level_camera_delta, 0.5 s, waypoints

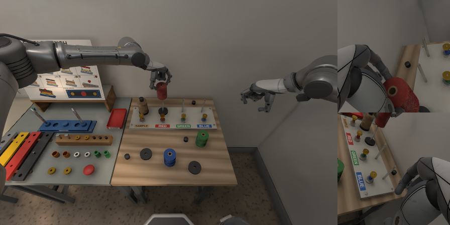R 347 425 412, 0 100 0, -70 0 71, 28, tips 15 20 123, 17 81 124, 7 47 80, -11 43 71. L -37 444 571, 8 99 -11, -82 0 -58, 31, tips 14 -18 125, 16 -82 125, 7 -48 68, -11 -47 60. Base. Head 0 48. Camera 648, 0 75 67, 100 0 0

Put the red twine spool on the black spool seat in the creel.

R500500500500500500501t500500500i499500500m500500500r500500500 L501514500500500500485t500490498i502509498m500500500r500501500 B500500500
